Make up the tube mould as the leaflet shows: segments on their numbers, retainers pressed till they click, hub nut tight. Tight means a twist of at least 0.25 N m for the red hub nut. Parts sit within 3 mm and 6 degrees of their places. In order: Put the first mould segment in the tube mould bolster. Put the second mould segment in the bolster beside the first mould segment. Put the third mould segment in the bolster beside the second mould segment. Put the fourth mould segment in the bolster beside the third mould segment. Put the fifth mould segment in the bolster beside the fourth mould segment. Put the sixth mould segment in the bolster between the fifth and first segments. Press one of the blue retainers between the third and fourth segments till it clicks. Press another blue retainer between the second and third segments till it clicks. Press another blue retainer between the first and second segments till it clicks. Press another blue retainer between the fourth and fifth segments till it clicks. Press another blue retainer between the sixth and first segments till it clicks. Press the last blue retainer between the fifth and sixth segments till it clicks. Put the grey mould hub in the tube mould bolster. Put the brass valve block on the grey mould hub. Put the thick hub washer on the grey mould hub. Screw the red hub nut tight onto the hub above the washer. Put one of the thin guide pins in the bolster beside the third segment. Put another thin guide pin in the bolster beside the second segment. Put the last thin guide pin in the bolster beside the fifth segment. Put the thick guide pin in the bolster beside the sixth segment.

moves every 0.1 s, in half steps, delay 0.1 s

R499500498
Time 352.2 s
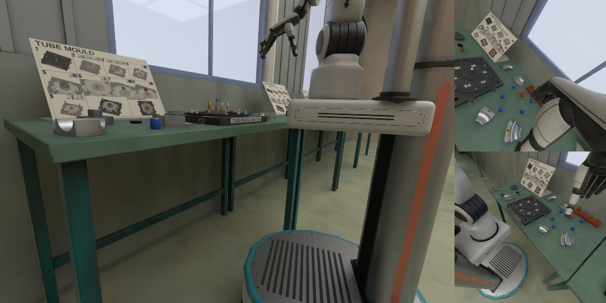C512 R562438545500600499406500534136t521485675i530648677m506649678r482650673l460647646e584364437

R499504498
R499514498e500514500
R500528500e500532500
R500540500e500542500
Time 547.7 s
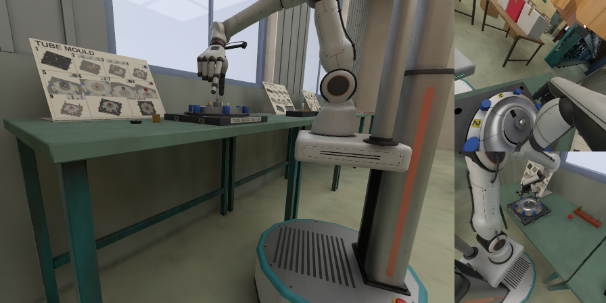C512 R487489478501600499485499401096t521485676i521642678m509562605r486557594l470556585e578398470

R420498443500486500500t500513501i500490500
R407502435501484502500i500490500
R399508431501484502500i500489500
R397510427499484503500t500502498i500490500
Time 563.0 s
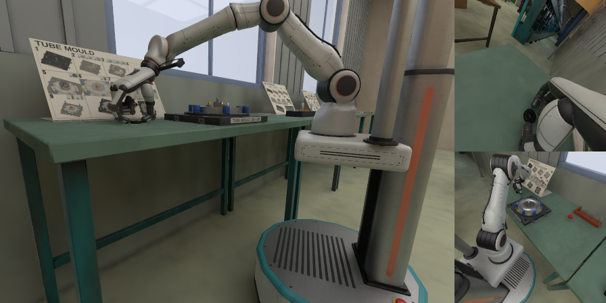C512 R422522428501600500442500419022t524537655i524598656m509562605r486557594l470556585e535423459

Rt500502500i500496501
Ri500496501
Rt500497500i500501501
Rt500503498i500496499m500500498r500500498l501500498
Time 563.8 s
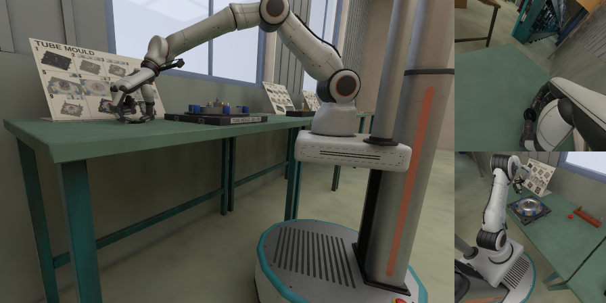C512 R423522429501600500442500419014t524541653i525592654m509561601r486557590l470556581e535423459

Rt502514496r500501496
R504500502m500500496r500501496l500501497
R504494502m500500496r500501496l500501497
R504488502
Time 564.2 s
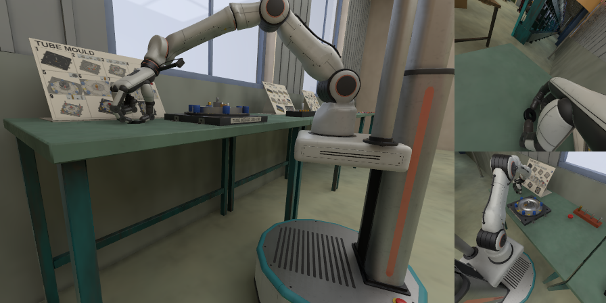C512 R423522429501600500442501419014t524541654i525592655m509561595r486557585l470557576e535423459

R504478502t502516495i502485495m500501496r500501496l500501497
R510454508
R520430515
R541418532t502516493m500502498r499502499l500501499
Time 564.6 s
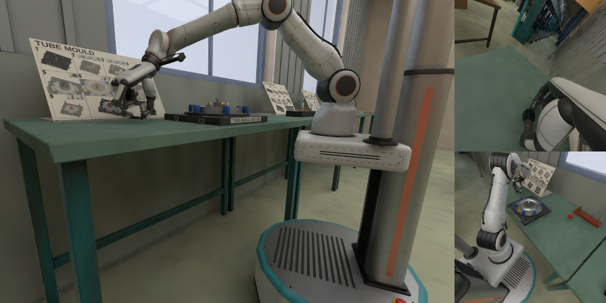C512 R424515430501600500442501419014t524541655i525591656m509562590r486558581l469559573e537421459

R564422551
R579434562
R588448568r500502499
R592460570
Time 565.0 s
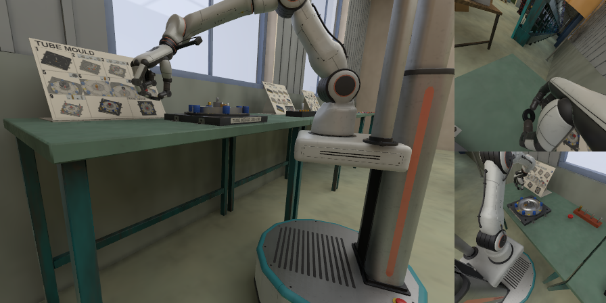C512 R438500441499600500442500419015t524541655i525591656m509564589r486560580l469559572e551409462

R594468574
R595474575
R595480575
R595486575
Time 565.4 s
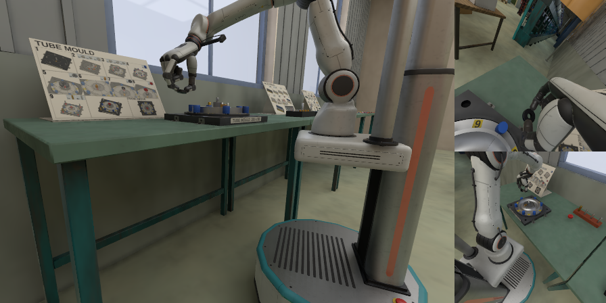C512 R457493457499600499442499419015t524541655i525591656m509564589r486561579l469559572e569400465

R597492574
R596496573
R589504570
R573518557501498494500
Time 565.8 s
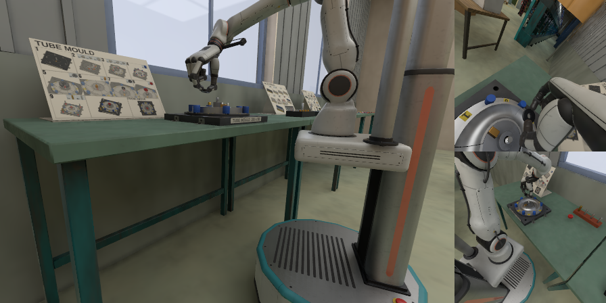C512 R477492473499600499442498419015t524541655i525591656m509564589r486561579l469559572e583396465

R552526540
R526520521
R510506508
hold
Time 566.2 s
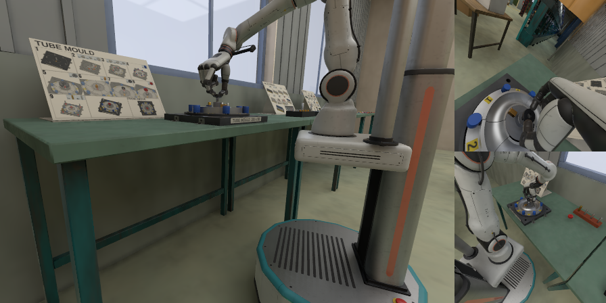C512 R487496480500600499442499418015t524541655i525591656m509564589r486561579l469559572e588395465

hold
hold
hold
hold
R500502500
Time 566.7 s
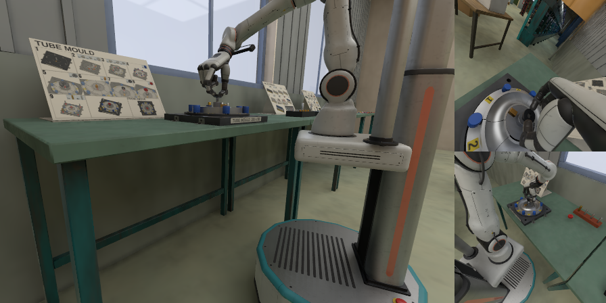C512 R487496480501600500442500418015t524541655i525591656m509564589r486561579l469559572e587395466

hold
hold
R503498501
hold
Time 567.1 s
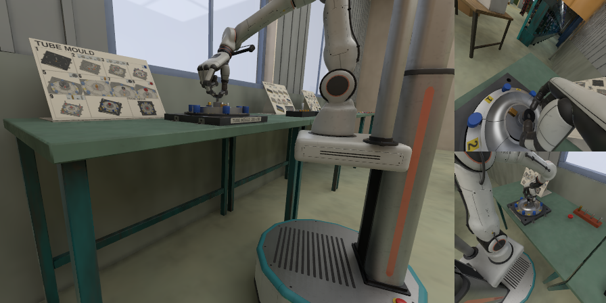C512 R486496480501600500442500418015t524541655i525591656m509564589r486561579l469559572e587396466

hold
R502496499
R502494499
R503498501
R501504502
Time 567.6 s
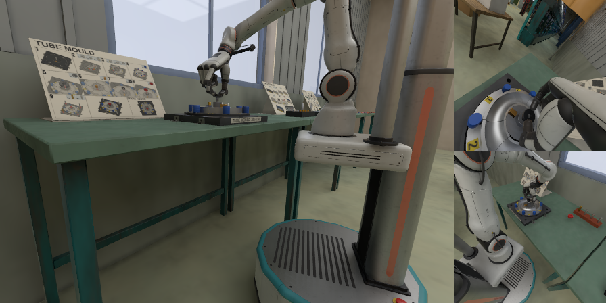C512 R487495480501600500442500418015t524541655i525591656m509564589r486561579l469559572e587395466

R501510502
R502510499
hold
hold
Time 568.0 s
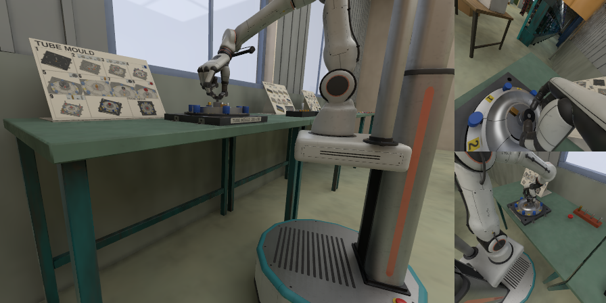C512 R487498480501600500442500418015t524541655i525591656m509564589r486561579l469559572e587396466

R501498502
hold
R500500500
R502506499
R503512501
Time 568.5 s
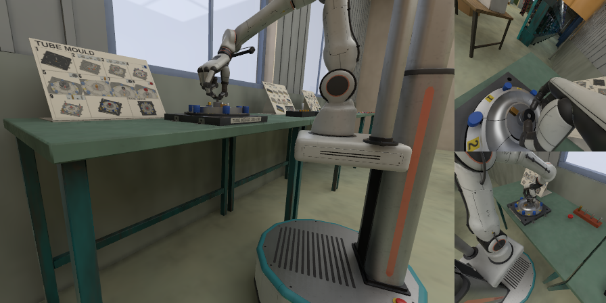C512 R487498480501600500442500418015t525541655i525591656m509564589r486561579l469559572e586396466

R501514502
R500512500
hold
hold
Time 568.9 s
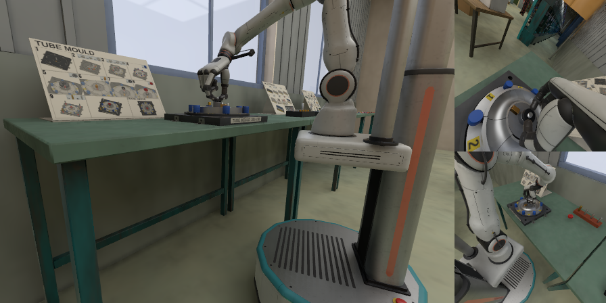C512 R487500480501600500442500418015t525541655i525591656m509564589r486561579l469559572e586396466

Rt500508497i501492497
Rt500500501i500499500
Rt500499500i500501500
R503504501t500498500i500502500
Rt500497500i500502500
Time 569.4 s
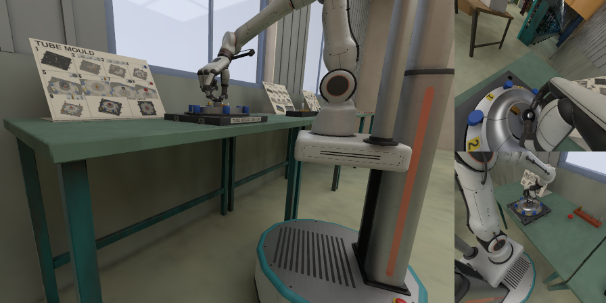C512 R486500480501600500442500418016t524540655i524592656m509564589r486561579l469559572e586396466

Rt500497500i500502500
Rt499493500i499508500m500499506r500498505l501498504
Ri499507500m500499508l500498504
Rt499496500m500499508r500497509l501497508
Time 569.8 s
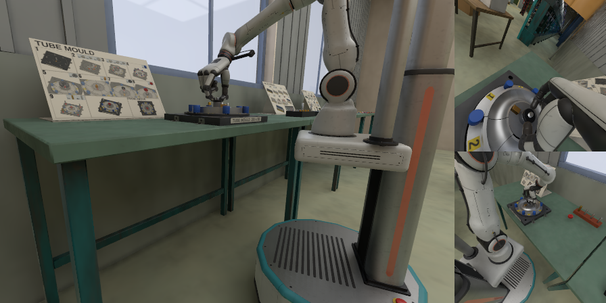C512 R487501480501600500442500418025t524535655i524598656m509563592r486560582l469558574e585396466

Ri500501500m500500508r500499506l500499505
R502494499m500499508r500500505l500500504
R502488499m500499506r500500503l501500502
R503470501r500500503l501500502
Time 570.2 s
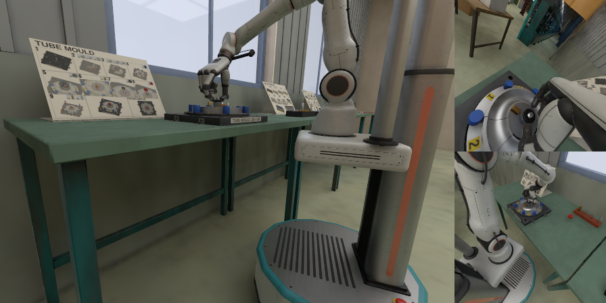C512 R487500480501600500442500418028t523532655i524601656m509562603r486558590l469557581e586396466

R503448501m500500501l501500502
R500448500m500500501r500499502l500500502
R500474500l500499502
Rr500499501
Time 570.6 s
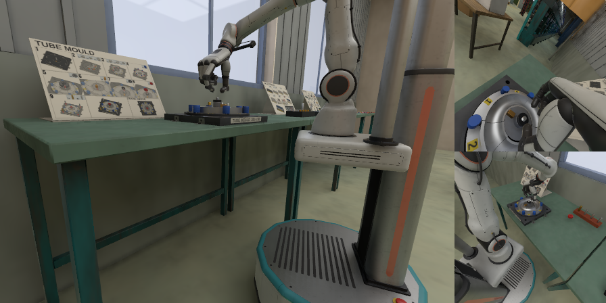C512 R487491480501600500442500418028t523532655i524601656m509561605r486558593l469556584e589395465

hold
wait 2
Rt500500501i500501503m500500501
Rt501493510i500511513m499502516
Rt501477521i502529521m498517546
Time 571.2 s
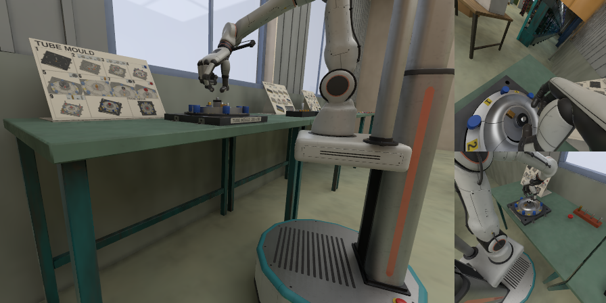C512 R487491480501600500442500418028t523532656i523602659m509561606r486557593l469555584e588395465

Rt502462519i507540516m499558565
Rt500464509i509532505m501575552
Rt497478500i507512500m502560522
Ri504505499m501535503
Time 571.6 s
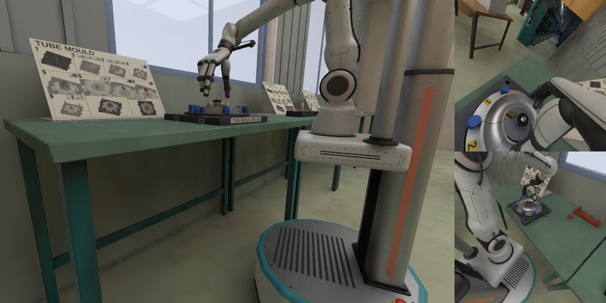C512 R487491480501600500442500418123t524491677i531645677m508626678r486557593l469555584e588395465

Rt498495499i502503500
hold
hold
hold
R504482527t500505501i500492501m500495500
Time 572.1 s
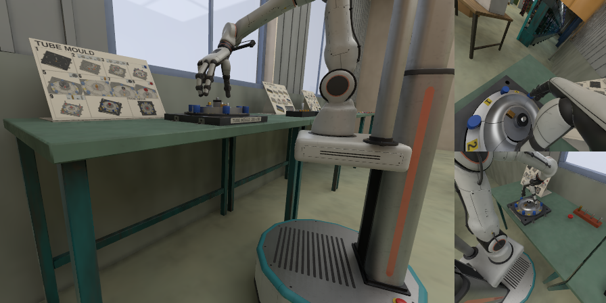C512 R487491480501600500442500418136t522484675i534649677m509649678r486557593l469555584e588395465

R505466557t500510501i500486501m500489500
R506470590t500514501i500487500m500488500
R507484609t500513500i500489500m500488500
R508496621t499512500i500488500m500488500
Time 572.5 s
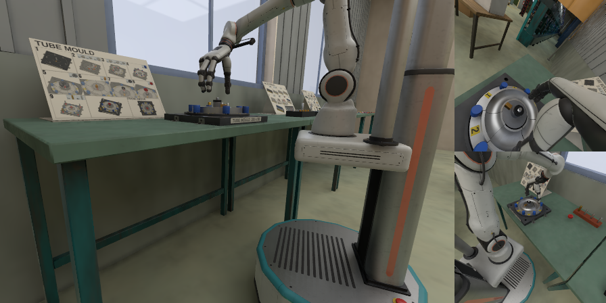C512 R487486491500600500443500418121t522495677i534635678m509639678r486557593l469555584e586396468

R508502621t499513500i500487500m500488500
R508508621t500514500i500488500m500488500
R508512621t500512500i500488500m500488500
R508516621t500510500i500495500m500488500
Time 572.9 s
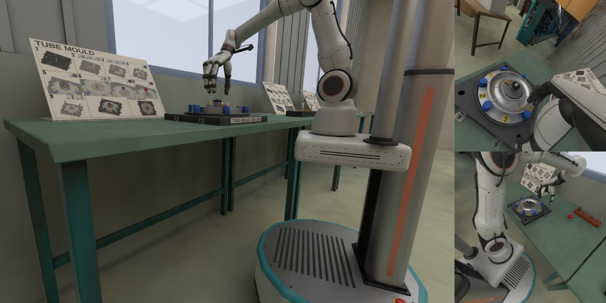C512 R488487517500600498443499418089t521511677i534620678m509623678r486557593l469555584e577400480

R508516621t500503500i500495500m500495500
R508520621t500502500i500497500m500495500
R508524618t500503500
R507528616t500502500m500499500
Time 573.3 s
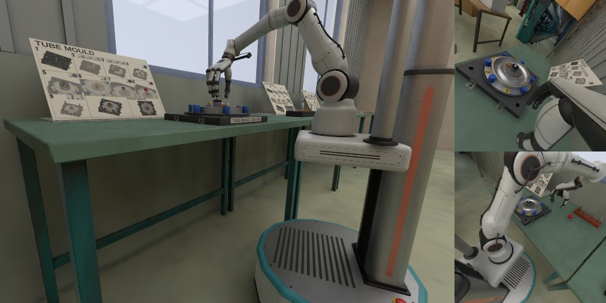C512 R489490543501600498442499418072t521519677i534612678m508613678r486557593l469555584e569409496

R507532616t501511499i500494499m500495499r500500498l501500498
R506538612t500501500i500499500m500499500r499500500l501500500
R507544602t500509499i500496500m500495499r500500498l501500498
R507548578t500496501i500503501m501502501r500500501l500500501
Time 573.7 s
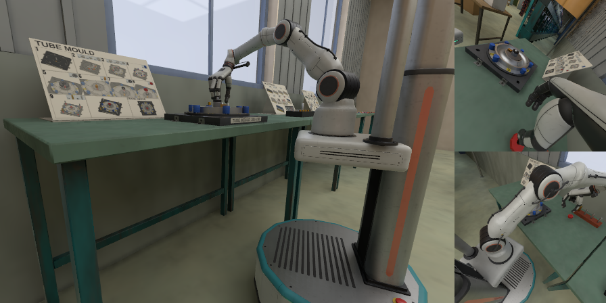C512 R490497569501600498442499418060t522527676i534607678m508608677r486557592l470555583e563425515

R504548553i500502500r500500501
R502530528
Rt500498500m500501500
hold
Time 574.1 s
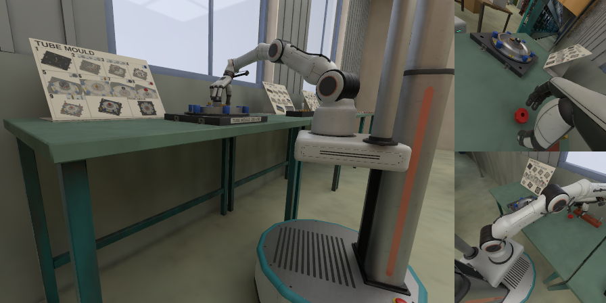C512 R491507581501600498442499418065t522523677i534610678m509610678r486557593l470555584e560439525

hold
hold
hold
hold
hold
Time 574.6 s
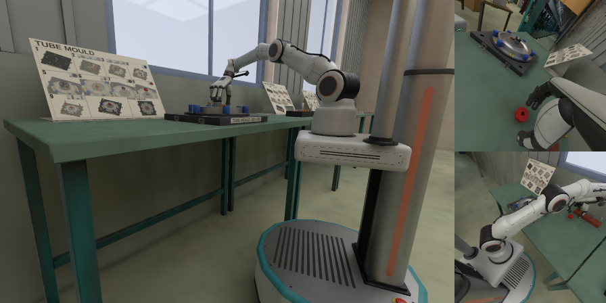C512 R491507581501600499442500418066t521523677i534610678m509610678r486557593l470555584e560439524

R501496497
R499496496
hold
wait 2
R503512483t500506500i500495500m500495500
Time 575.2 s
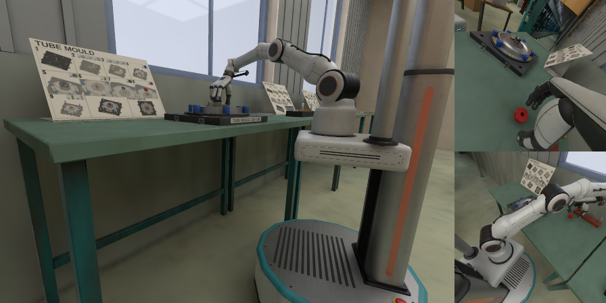C512 R491507581501600499442500418066t521523677i534610678m509610678r486557593l470555584e560438524

R502524472501500502500
R500530476t500506500i500495500m500495500
R501528487t500505500i500495500m500495500
R501524494t500504500i500495500m500495500
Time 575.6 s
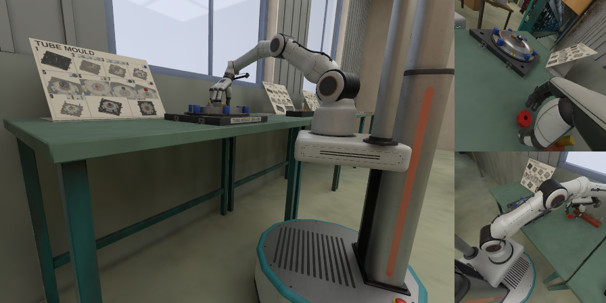C512 R491511577500600500442500418056t522528677i534605678m509605678r486557593l470555584e561434521

R502514496t500504500i500495500m500495500
R502506499t500505500i500495500m500495500
Rt500505500i500496500m500495500
Rt500505500i500495500m500495500
